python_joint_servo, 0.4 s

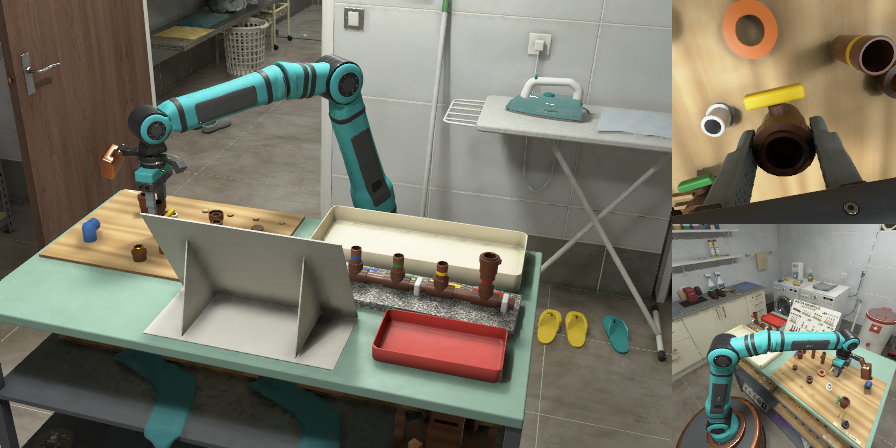R joints 9 14 84 0 82 49, 791 -110 951, 0 0 -100, 84 54 0, 43. Base. Camera 1665 1472 1811, -61 -65 -46, -73 68 2
arm.servo_j([0.148, 0.239, 1.465, -0.003, 1.430, 0.858])
arm.gripper.move(0.043)
base.move(0.000, 0.000, 0.000)

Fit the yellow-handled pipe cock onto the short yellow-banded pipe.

arm.servo_j([0.014, 0.116, 1.584, 0.003, 1.437, 0.742])
arm.gripper.move(0.033)
